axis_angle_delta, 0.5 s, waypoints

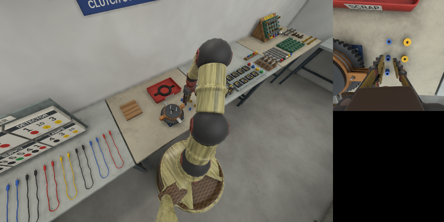R 450 -342 61, -1 1 -100, 9 -100 -1, 28. Camera 35 148 880, 44 -29 -85, -55 -83 0

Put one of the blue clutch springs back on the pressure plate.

position: -0.1 0.2 -3.0; rotation: -0.54 -0.59 0.60 0.3
